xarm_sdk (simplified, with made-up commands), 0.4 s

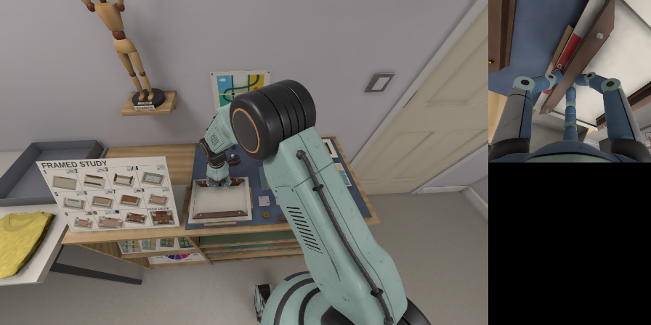R 467 282 45, 3 3 -100, -100 1 -3, 21, tips 0 -22 146, 13 10 144, -13 10 144. Base. Camera 44 205 737, 60 -4 -80, -7 -100 0
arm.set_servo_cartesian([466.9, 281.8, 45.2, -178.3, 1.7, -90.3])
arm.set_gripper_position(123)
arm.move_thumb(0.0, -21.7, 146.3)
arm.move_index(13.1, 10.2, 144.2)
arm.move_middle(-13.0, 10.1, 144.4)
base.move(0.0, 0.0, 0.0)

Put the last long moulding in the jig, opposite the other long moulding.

arm.set_servo_cartesian([467.0, 281.8, 50.2, -178.3, 1.7, -90.3])
arm.set_gripper_position(33)
arm.move_thumb(0.0, -14.1, 143.8)
arm.move_index(13.2, 5.3, 143.4)
arm.move_middle(-12.9, 5.2, 143.2)
